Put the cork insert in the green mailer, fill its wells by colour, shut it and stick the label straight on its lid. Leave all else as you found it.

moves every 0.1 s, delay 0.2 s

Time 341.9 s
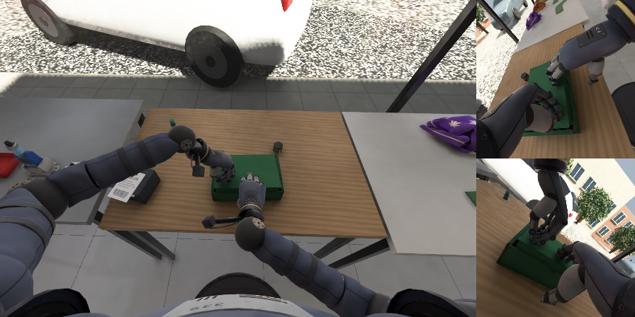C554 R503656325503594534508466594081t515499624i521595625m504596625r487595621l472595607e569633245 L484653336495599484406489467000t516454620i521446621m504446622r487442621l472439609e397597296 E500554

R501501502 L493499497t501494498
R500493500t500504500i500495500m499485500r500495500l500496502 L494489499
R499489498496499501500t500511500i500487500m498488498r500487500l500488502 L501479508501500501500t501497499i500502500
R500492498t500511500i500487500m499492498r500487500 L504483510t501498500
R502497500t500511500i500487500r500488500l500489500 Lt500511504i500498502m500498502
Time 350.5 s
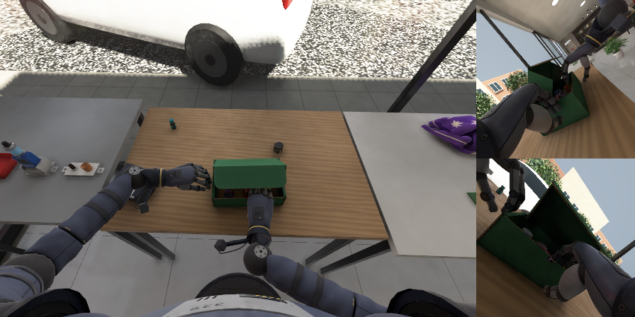C554 R513665322518581556497444583055t514512625i521582625m504582625r487582621l472584609e576631235 L468663334558581509420559488008t515465625i521442625m504442625r487441621l472439609e393616261 E500554

R500508506 L505500500
R499506504 L504500501500499500500
R497504502500500499500 L503500500
R495501501
R495500500 Lm500498501
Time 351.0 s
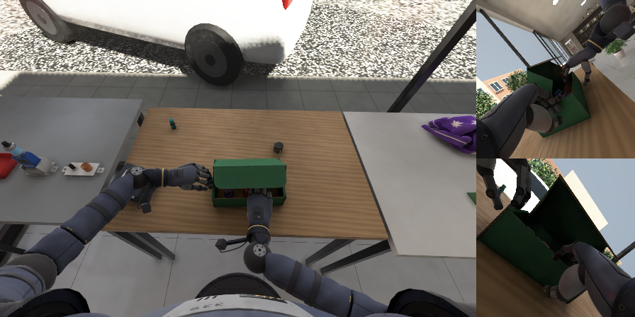C554 R513668324518580557496443582055t514512625i521582625m504582625r487582621l472584609e575632236 L470663335558581509420559488007t515465625i521442625m504443625r487441621l472439609e393617261 E500554

R496500500 L501500500
R496500501
R495500501
Lm500497501
hold
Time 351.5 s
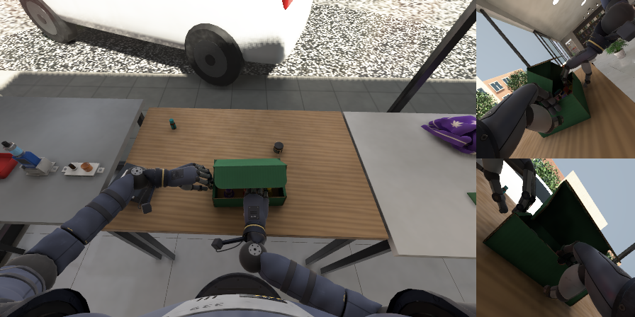C554 R510668324519580557496443582055t514512625i521582625m504582625r487582621l472584609e573632237 L470662335558581509420559487007t515465625i521442625m504443625r487441621l472439609e394617261 E500554

hold
hold
Lm499496502
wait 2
R499500500
R498500500i501500500 Lm500496501
R497500500
R497500501
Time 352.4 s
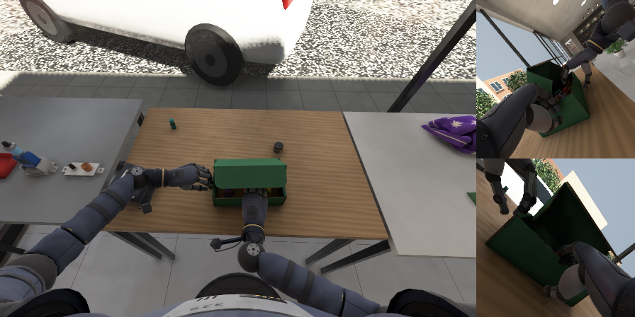C554 R509668324519580557496443582055t514512625i521582625m504582625r487582621l472584609e572633237 L470663334558581509420559487007t515465625i521442625m504443625r487441621l472439609e394617261 E500554

R497500500 Lm500495502
hold
hold
Lm500494502
Ri502500501
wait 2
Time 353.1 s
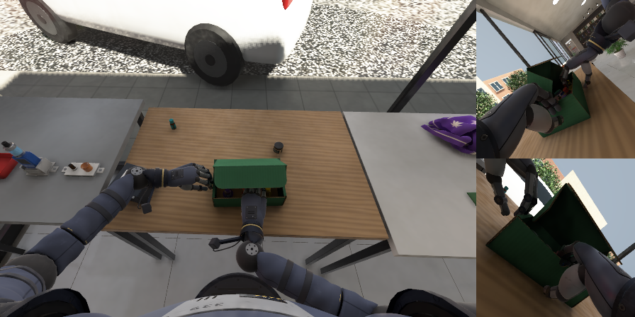C554 R509668325519580557496442582055t514511625i520582625m504582625r487582621l472584609e571633237 L470663335558581509420559487007t515465625i521442625m504442625r487441621l472439609e393617261 E500554

Ri502500500
hold
R497500500
R496500501
R495500501
Ri502500499e500500504 Lm500494502
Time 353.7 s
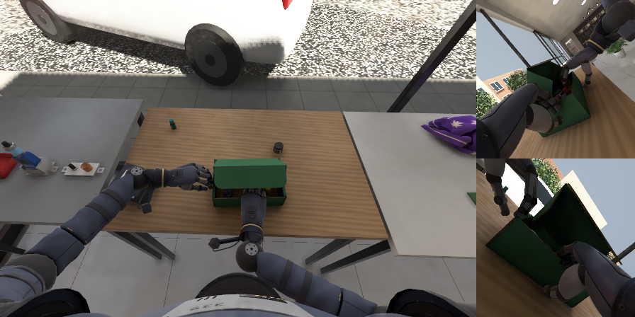C554 R509668325519580557496442582055t514511625i521582626m504582625r487582621l472584609e571633237 L470663335558581509420559487008t515465625i521442625m504442625r487441621l472439609e393617261 E500554

hold
hold
R497500499 Lm500493503
hold
Ri503501501
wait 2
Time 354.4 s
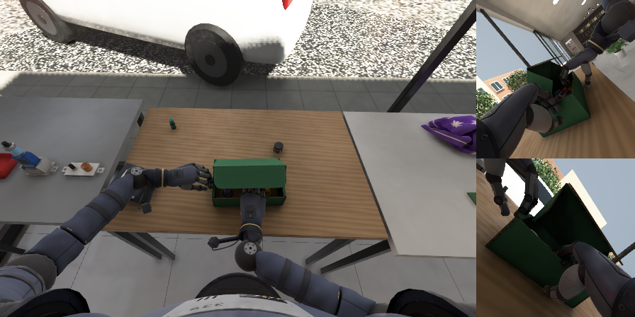C554 R508668325519580557497442582055t514511625i520581625m504582625r487582621l472584609e570633238 L470662335558581510420559487007t515465625i521442625m504442625r487441621l472439609e393617261 E500554

Ri503500500
R499500499 L500500499m500493502
R503500498 L498500499
R507500498 L494498500
R510500498 L490495500
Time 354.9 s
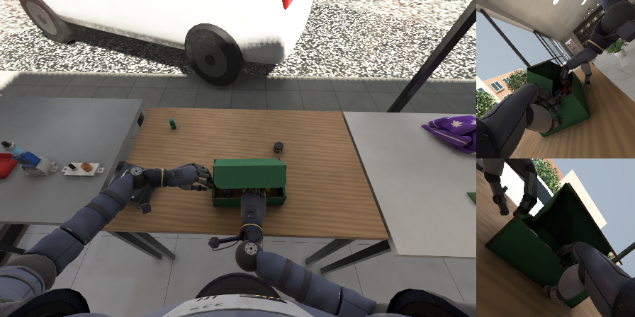C554 R509668325519580557496442582055t514511625i522582625m504582625r487582621l472584609e571633238 L469663334558581509420559487008t515465625i521442625m504440626r487441621l472439609e393617261 E500554

R510497498i499500500 L487490500500499500500t500508500i500492501m500492500r500491500l500492500
R507493496500500501500i498500500 L485484501498496498500t500517499i500483500m500488498r501488500l500487500
R505491494499500502500i498500500 L489484502497491496500t500521499i500481500m500485498r501483500l498482500
R503489493498500504500 L498490503495487494500i500485500l501487500
R501486490499499506500 L503493504494485492500t500508500r500489500l501491499
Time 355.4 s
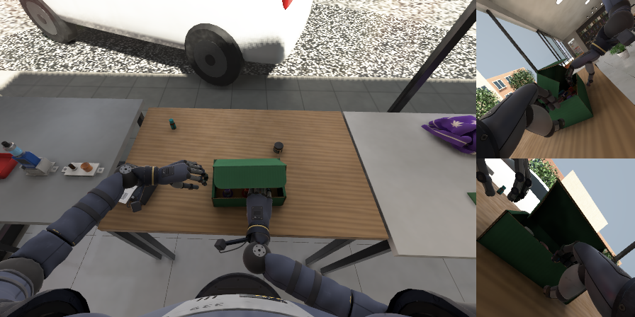C554 R513666323517580557496443582055t514511625i522582625m504582625r487582621l472584609e575632236 L463657335559580511422560483031t515475625i521431625m504427626r488432622l472429610e389614259 E500554

R501485485500497508500 L503490506494484492500
R502484478501495507500 L503486506494484492500e498501484
R502483471502492503500 L503484506495484492500e497500485
R501478471502490502500 L503484506495483492500e498501485
R500470477501490503500e527487496 L504487506494483492500
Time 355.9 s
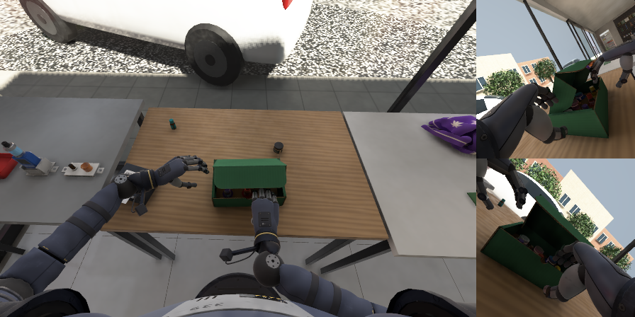C554 R513658314505582557498443582055t514511625i521582625m504582625r487582621l472584609e583629230 L465651338566573520440566455052t515487624i521420626m504419625r488419622l473418609e388616250 E500554

R500468485500491504500 L504489506494484492500
R500473491500493503500 L503490506495484492500
R499482495500496502500 L504493504495487493500
R499492497 L508495502497491495500
L509497502498494497500
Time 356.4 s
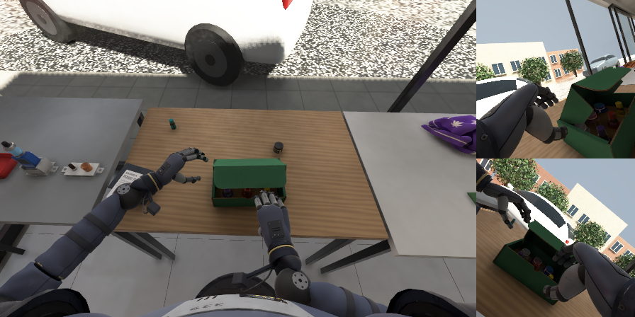C554 R513644305492581558488441580055t514511625i521582625m504582625r487582621l472584609e595622227 L466644342568566533465567435052t515487624i521419626m504419625r488419622l473417609e388616243 E500554

hold
hold
hold
hold
L504501498
L509502498
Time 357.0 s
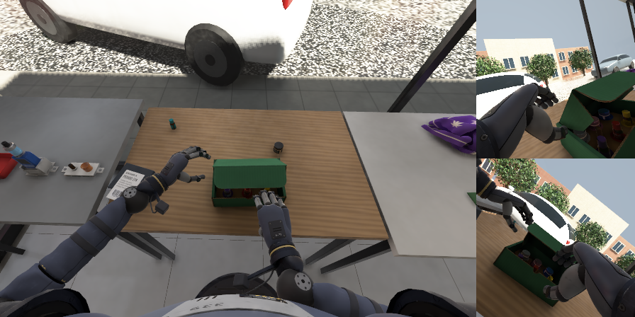C554 R512642304491581558487441580055t514511625i521582625m504582625r487582621l472584609e596622227 L469643343568564536476566429052t515487624i521419626m504419625r488419622l473417609e389617243 E500554

L511502498
L511502498500501500500
L511503497
L511503498500500499500t500497500i500503500m500503500r500503500l500502500
L514503498500496493500t500494500m500501500
